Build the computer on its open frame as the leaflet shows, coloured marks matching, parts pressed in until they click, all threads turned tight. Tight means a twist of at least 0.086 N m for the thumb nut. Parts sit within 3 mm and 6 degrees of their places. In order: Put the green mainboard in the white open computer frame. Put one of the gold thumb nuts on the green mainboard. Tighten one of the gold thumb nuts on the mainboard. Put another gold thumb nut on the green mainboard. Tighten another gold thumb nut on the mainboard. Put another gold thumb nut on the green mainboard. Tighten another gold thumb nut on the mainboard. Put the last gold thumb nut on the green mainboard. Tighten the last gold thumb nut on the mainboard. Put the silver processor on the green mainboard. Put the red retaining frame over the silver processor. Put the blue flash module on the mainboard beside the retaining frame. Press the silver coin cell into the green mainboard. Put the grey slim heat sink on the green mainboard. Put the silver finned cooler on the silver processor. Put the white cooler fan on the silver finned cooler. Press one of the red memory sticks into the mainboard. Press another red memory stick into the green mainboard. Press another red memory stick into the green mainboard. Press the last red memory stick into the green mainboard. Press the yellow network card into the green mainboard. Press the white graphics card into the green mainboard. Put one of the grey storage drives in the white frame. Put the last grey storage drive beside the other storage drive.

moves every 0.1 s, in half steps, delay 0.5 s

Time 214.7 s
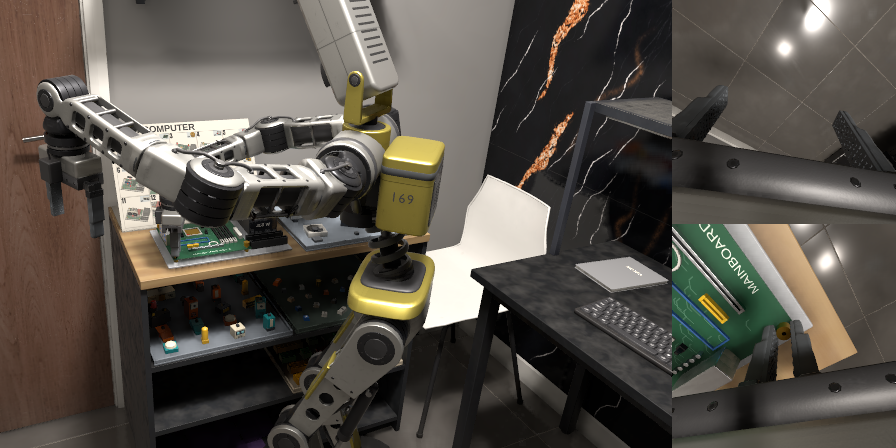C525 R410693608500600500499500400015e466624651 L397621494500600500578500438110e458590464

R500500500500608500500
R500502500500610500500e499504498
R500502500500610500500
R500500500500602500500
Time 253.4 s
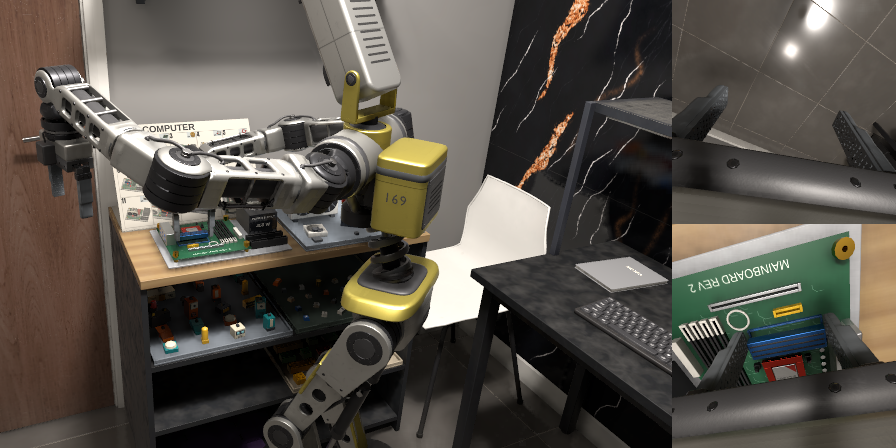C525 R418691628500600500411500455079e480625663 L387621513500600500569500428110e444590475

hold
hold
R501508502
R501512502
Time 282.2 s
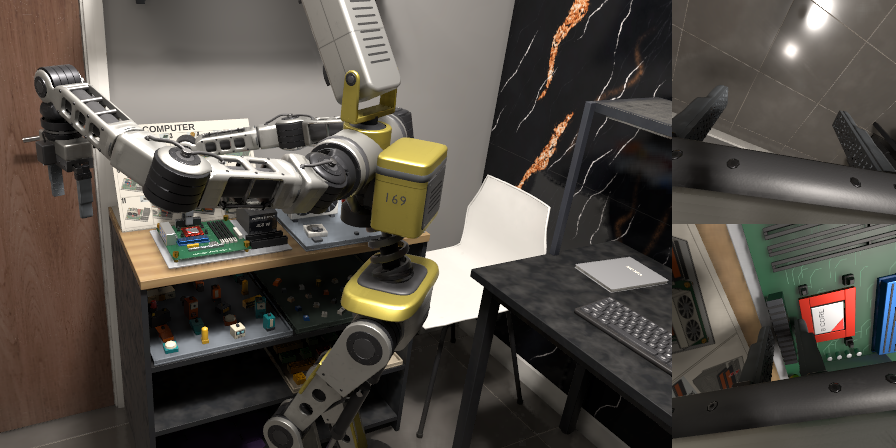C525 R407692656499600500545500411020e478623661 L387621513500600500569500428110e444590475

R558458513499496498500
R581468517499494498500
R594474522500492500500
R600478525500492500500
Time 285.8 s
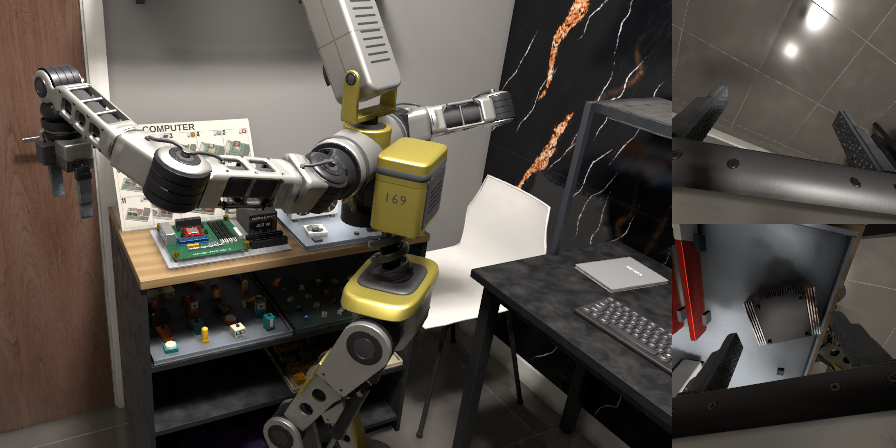C525 R553682685500600501577501436093e610596655 L387621513500600500569500428110e444590475

R500526500
R499516498
hold
hold
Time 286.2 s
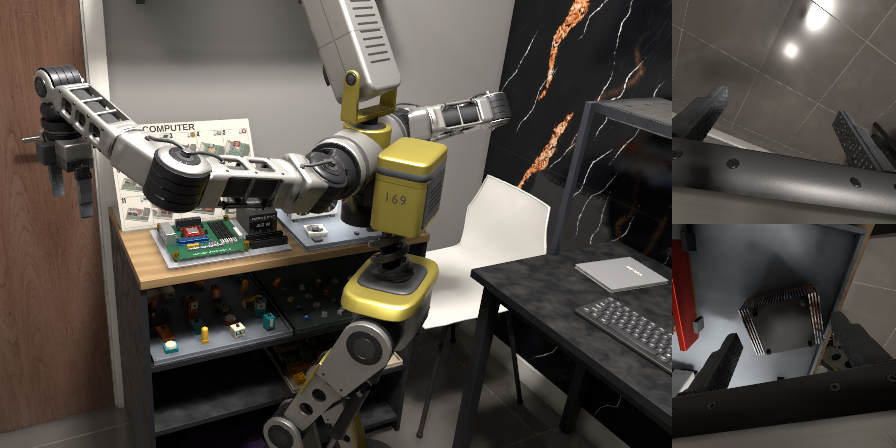C525 R553689685500600500577500436093e609597658 L387621513500600500569500428110e444590475

hold
R501500502500500500460
R501500502500500500460
R500500500500500500460
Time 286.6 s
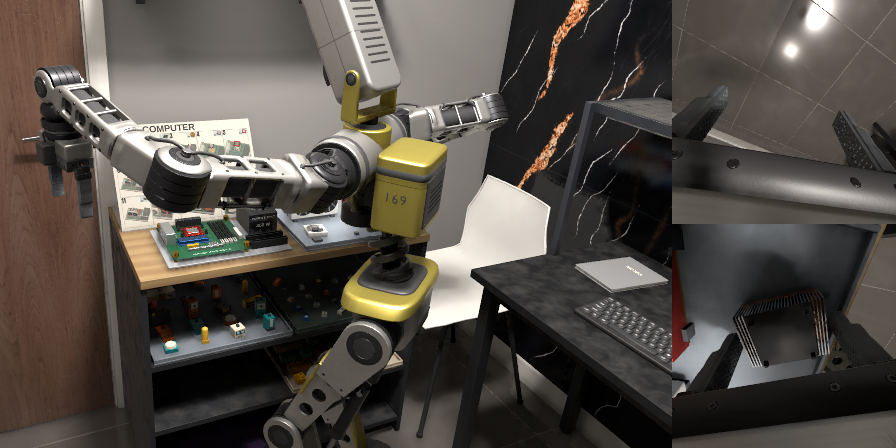C525 R553693685500600500577500437093e608599661 L387621513500600500569500428110e444590475

R500500500500500500490
R500494500500500500490
R500482500500500500490
R500476500
R499478498
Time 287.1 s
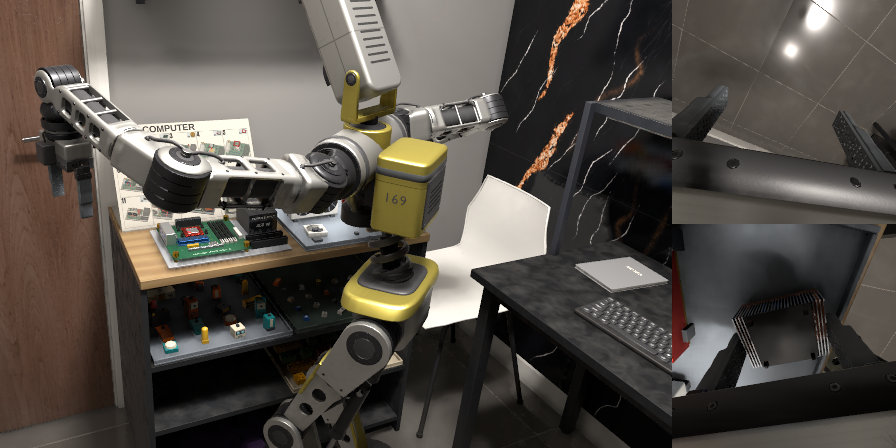C525 R553693685500600500577500437079e608599661 L387621513500600500569500428110e444590475

R499482498
hold
hold
hold
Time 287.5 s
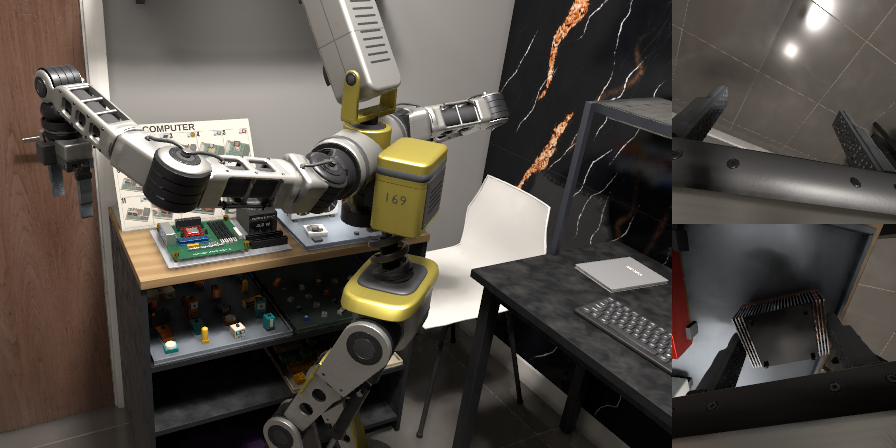C525 R553691685500600500577500437079e608598660 L387621513500600500569500428110e444590475

R480478501500508500500e498506505
R458458501500516500500e496514513
R435450500500524500500
R415450496500532500500
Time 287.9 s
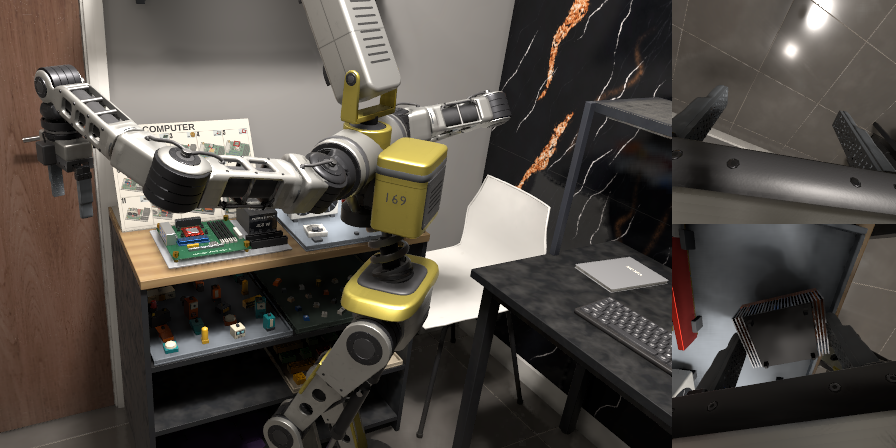C525 R553688685501600500577500437079e609597658 L387621513500600500569500428110e444590475

R404452493500536500500
R403454491500538500500e444526580
R403454486500538500500e431526580
R404456484501538502500
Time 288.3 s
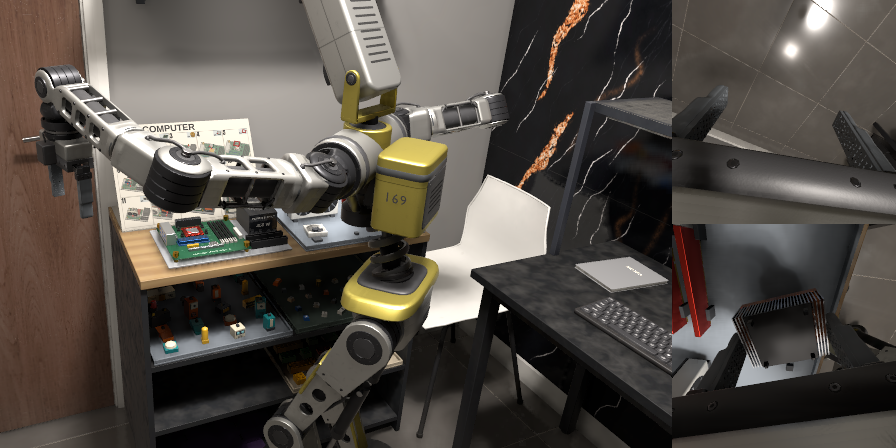C525 R547682685501600500572500430079e608598660 L387621513500600500569500428110e444590475

R405460481499538503500
R406464478498538501500
R408474477500540500500
R409484475500540500500
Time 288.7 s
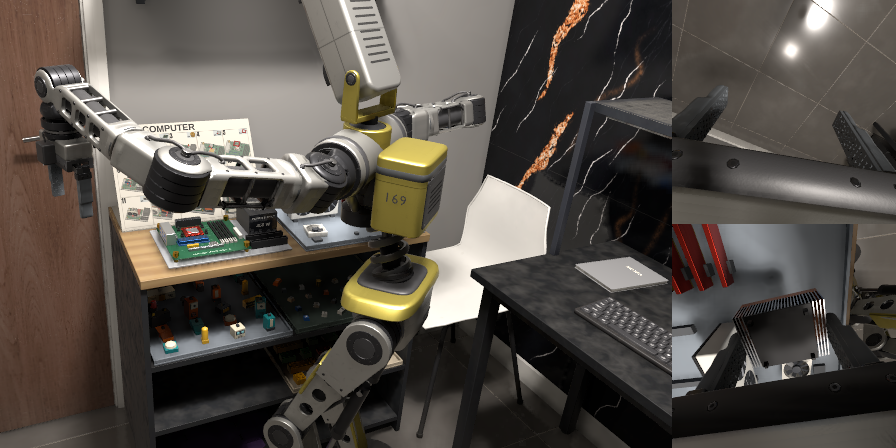C525 R526672683501600500550500413079e598603675 L387621513500600500569500428110e444590475

R408492473501538502500
R409498470501538502500
R408502469500538500500e391498520
R409506468500538500500e392498508
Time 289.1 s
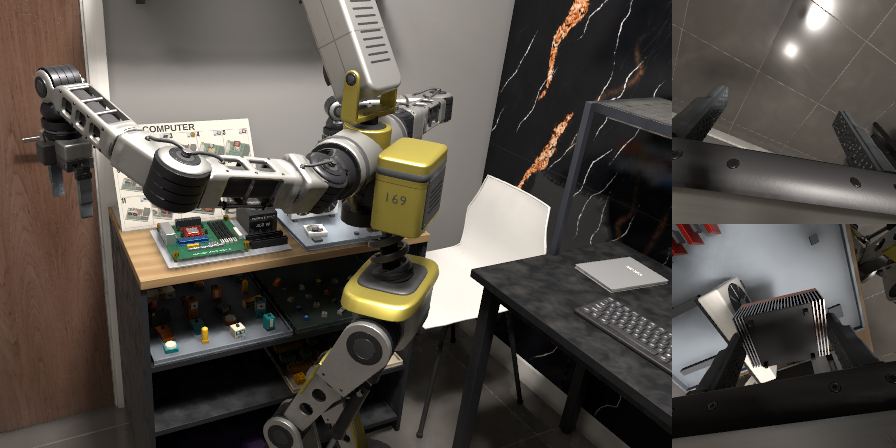C525 R505663679500600500523500403079e578606691 L387621513500600500569500428110e444590475

R409510468501538502500e399502500
R411514467499538503500e401508490
R410516465499538503500e401506483
R410516465501538502500
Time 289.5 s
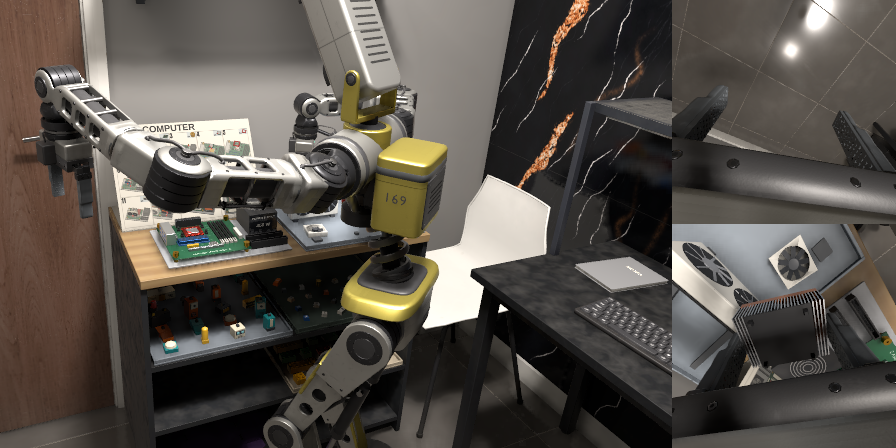C525 R485662672501600500494500400079e554607700 L387621513500600500569500428110e444590475

R411516467500538500500
R411516467500538500500
R409518468501536502500
R409518468501536502500
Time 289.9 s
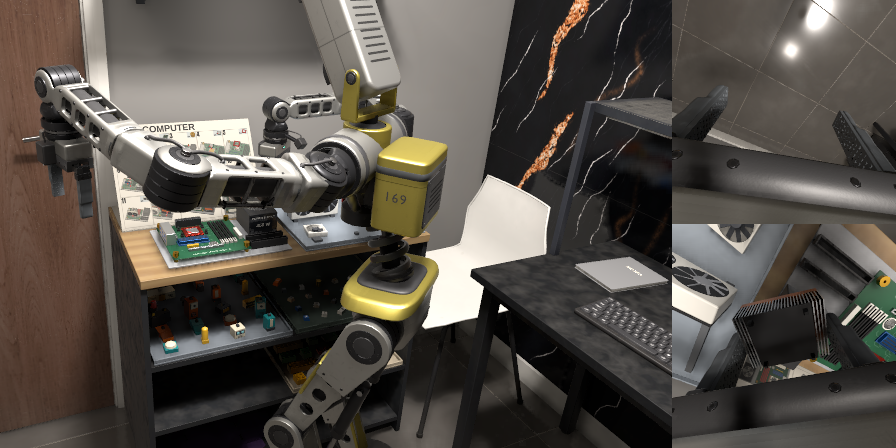C525 R465665665500600500465500406079e530607700 L387621513500600500569500428110e444589475

R410520469501538502500
R410524469501538502500
R412530473499536503500e429512435
R417534477499534503500
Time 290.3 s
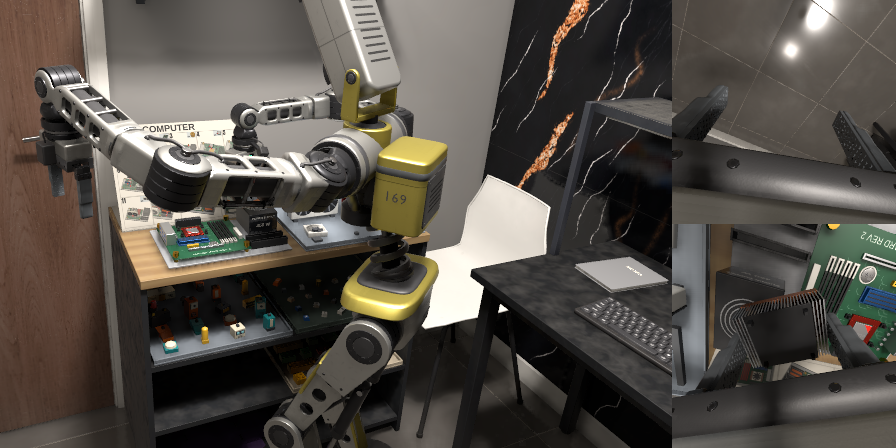C525 R445669657501600500440501420079e510610693 L387621513500600500569500428110e444589475

R438536484501526502500
R461536490501516502500
R484522499
R495506503
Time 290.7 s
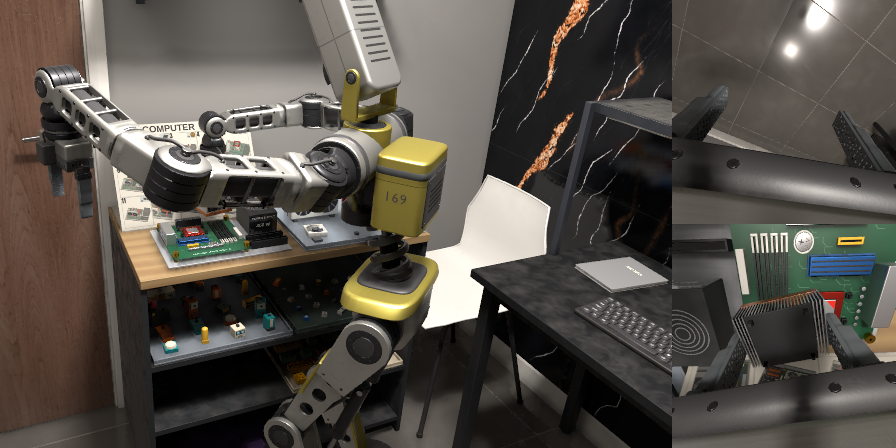C525 R425674650501600500420501441079e492613681 L387621513500600500569500428110e444589475

R501500502500500500500
hold
R500500500
R500506500
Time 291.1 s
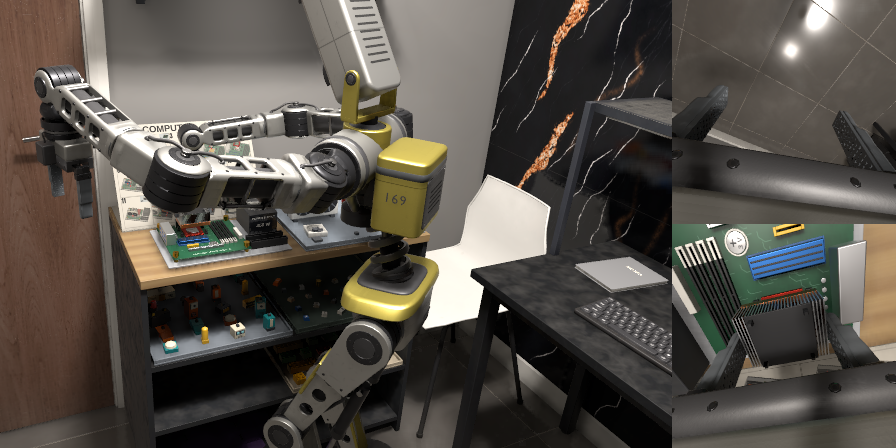C525 R413681646500600500411500455079e481617668 L387621513500600500569500428110e444590475

R502512499499500498500
R502514499
R500510500
R500508500
R500508500
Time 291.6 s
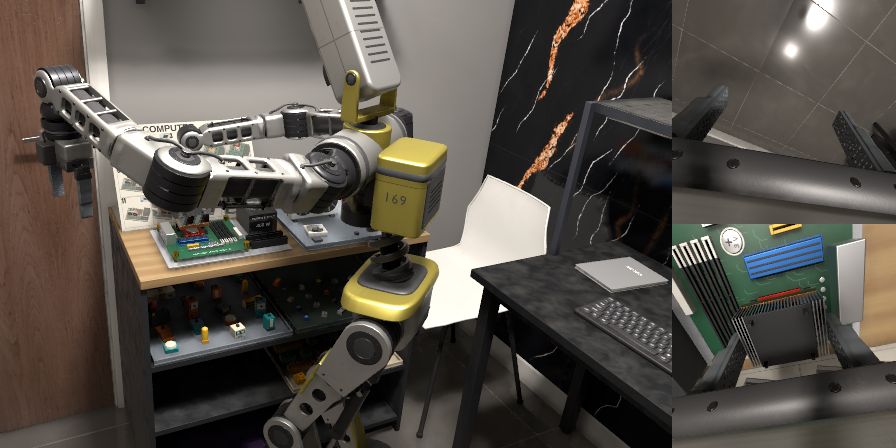C525 R413682646500600500411500455079e481617667 L387621513500600500569500428110e444590475

R500510500
R500510500
hold
hold
